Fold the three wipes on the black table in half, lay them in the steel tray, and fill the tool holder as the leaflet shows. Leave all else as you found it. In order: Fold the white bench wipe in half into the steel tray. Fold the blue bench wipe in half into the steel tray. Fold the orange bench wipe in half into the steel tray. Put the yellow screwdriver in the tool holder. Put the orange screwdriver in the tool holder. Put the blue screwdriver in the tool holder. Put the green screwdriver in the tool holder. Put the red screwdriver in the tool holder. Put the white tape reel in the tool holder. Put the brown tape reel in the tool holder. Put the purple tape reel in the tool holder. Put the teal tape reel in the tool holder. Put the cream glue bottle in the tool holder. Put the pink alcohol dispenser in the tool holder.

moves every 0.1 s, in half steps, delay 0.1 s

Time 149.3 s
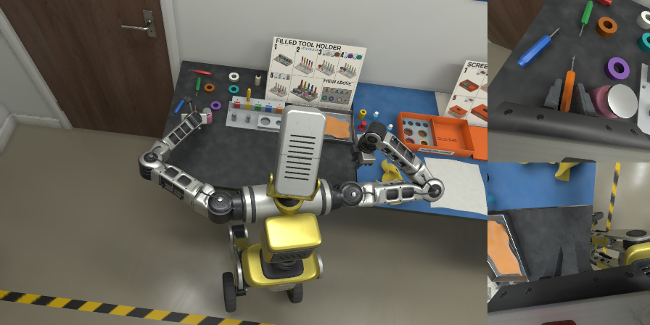C560 R629805424500600500506500400025e683784388 L466846507496574567600500506028e436788408

L498498501500500500472
hold
L500500500
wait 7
L500494500
L499486498
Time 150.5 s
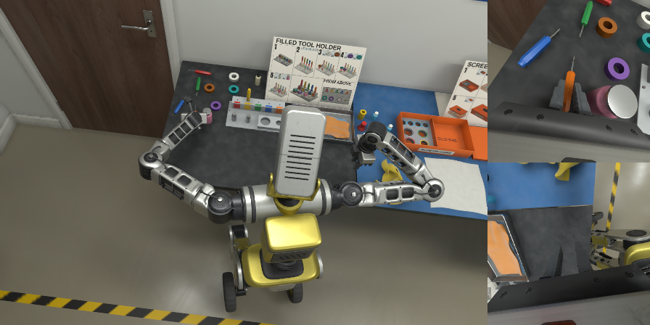C560 R629805424500600500506500400025e683784388 L466846507496575567600500506017e436788408

L500472497
L501460494
L501448494
L501442494
L502442493500502503500
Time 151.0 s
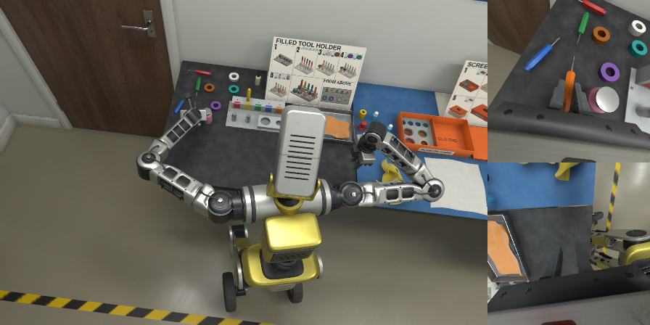C560 R629805424500600500506500400025e683784388 L466836506496574567600500506017e434784406

L508448494501506507500
L517460496502512512500
L526470497501518514500
L532480498501522517500
L537486498502526522500e508482509
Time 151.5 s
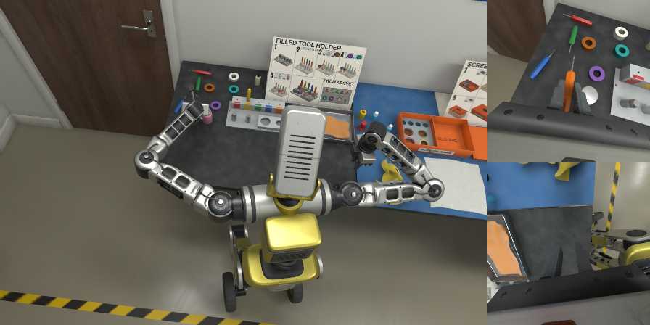C560 R629805424500600500506500400025e683784388 L470824505497573568599510495017e435780406

L538490500502528524500
L538490500502528524500
L538490500500526523500
L538490500500528523500
L540490499502528524500
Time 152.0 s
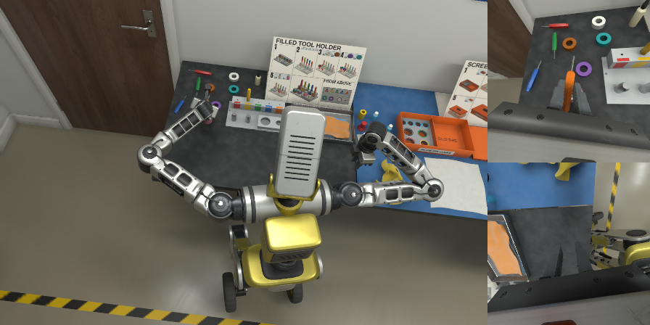C560 R629805424500600500506500400025e683784389 L481821505498572569590531470017e438776410

L540490499502528524500
L538490500500528523500
L538492500500528523500
L540490499503526523500
L540490499503526523500
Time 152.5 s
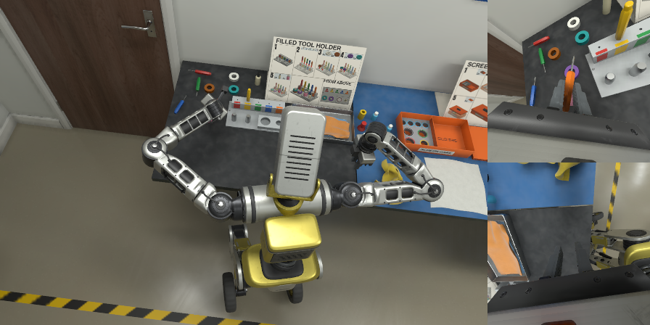C560 R629805424500600500506500400025e683784389 L492818504501571570569551448017e442774415

L538490500500528523500
L538492500500528523500
L540490499502528524500e518480516
L540490499502528524500e521476517
L540490499502528522500
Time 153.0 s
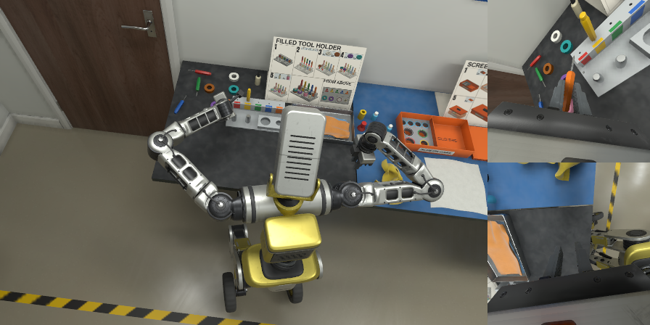C560 R629805424500600500506500400025e683783388 L503815504503570571540564435017e447769419

L538492500502526522500
L538490500502528524500
L538490500502528524500
L538492500503526523500
L538492500503526523500
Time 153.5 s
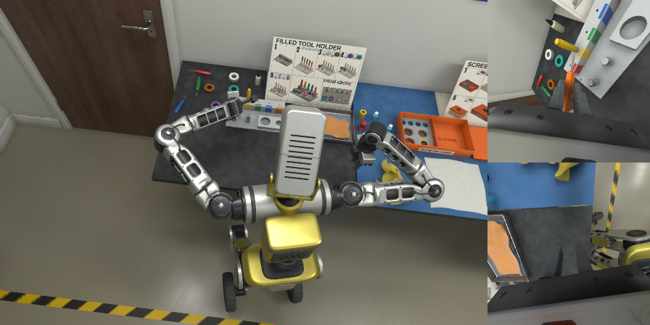C560 R629805424500600500506500400025e683783388 L513813504506570571506571430017e453765423

L538494503502528524500
L536496507503528523500
L536498510506526523500
L536498510506526526500
L536498510506526526500
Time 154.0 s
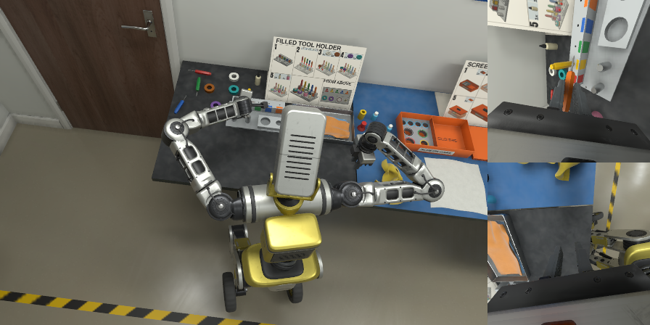C560 R629805424500600500506500400025e683783388 L524812506508569572472570435017e461762428

L534498511506526523500
L533498509506526523500
L535498508504526525500e532484511
L536498510504526525500e534484511
L536498510506526523500
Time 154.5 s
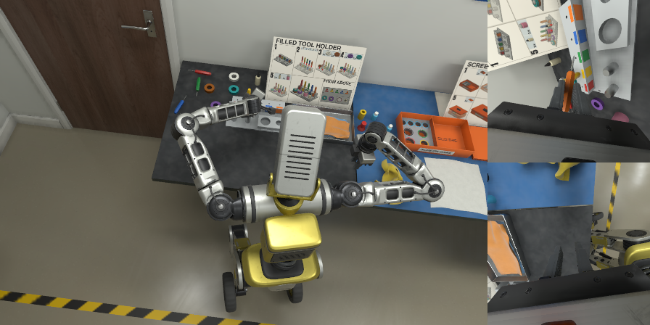C560 R629805424500600500506500400025e683783388 L534812508510568573440563450017e469759431

L536500510506526523500
L534500511506526523500
L534498511504526525500
L535498508504526525500
L535498508506526523500
